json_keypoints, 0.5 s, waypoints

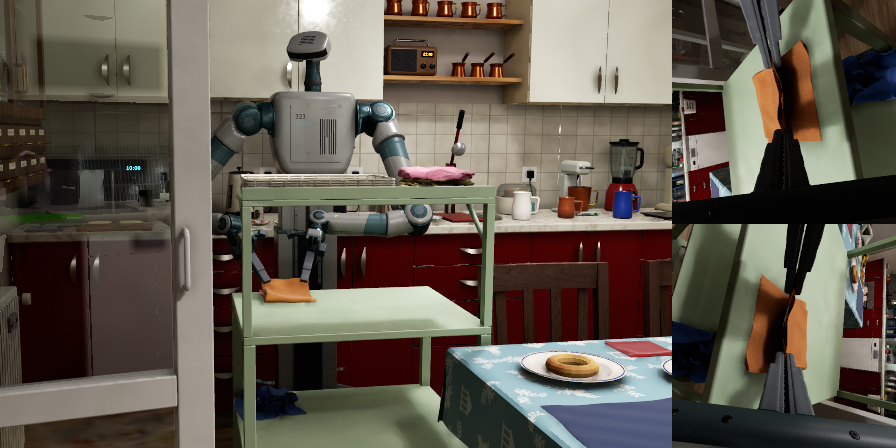R 495 -224 848, 72 36 -59, 63 0 78, 2. L 495 -104 846, 74 -30 -60, -63 0 -78, 2. Base. Camera 2793 -467 1301, -97 20 -12, 20 98 1
{"right": {"points": [408.3, -267.4, 917.9, 488.1, -223.7, 838.9, 502.2, -223.7, 856.3]}, "left": {"points": [406.3, -67.2, 918.6, 487.9, -103.5, 837.8, 502.0, -103.6, 855.0]}, "base": [0.0, 0.0, 0.000]}

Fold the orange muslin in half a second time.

{"right": {"points": [379.7, -268.4, 890.0, 466.7, -225.0, 818.9, 478.0, -225.2, 835.5]}, "left": {"points": [378.6, -69.6, 889.4, 467.6, -105.8, 816.8, 478.8, -105.9, 833.4]}}
